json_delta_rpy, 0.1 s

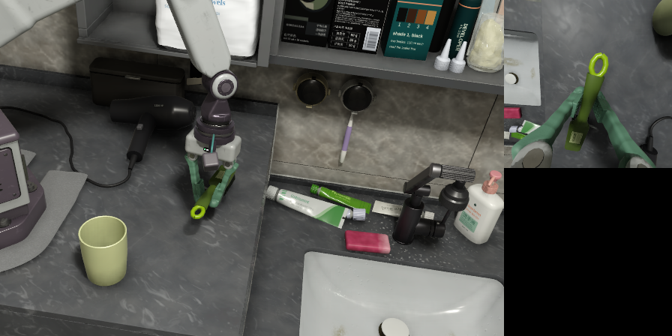R 335 -237 69, -12 -9 -99, -59 81 0, 11. Camera -111 -850 703, 53 60 -60, 79 -61 9

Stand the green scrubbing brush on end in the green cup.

{"arm": {"position": {"x": -9.1, "y": -1.1, "z": 14.7}, "rotation": {"roll": -2.3, "pitch": 3.2, "yaw": 0.0}, "grip": 0.00}}
